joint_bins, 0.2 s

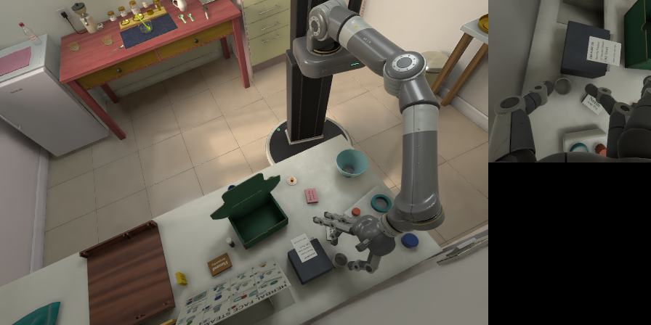R joints -19 86 -68 46 22 73 125, 833 -168 99, 9 -52 -85, -93 -34 10, 58, tips 0 -42 176, 30 125 157, 0 40 178, -30 123 158. Torso joints 773. Base. Camera 974 -385 951, -54 -4 -84, 15 98 -15

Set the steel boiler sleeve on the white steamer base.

144 141 120 90 117 154 147 97 128 128 128 128 128 128 128 128 128 128 128 128 128 128 128 128
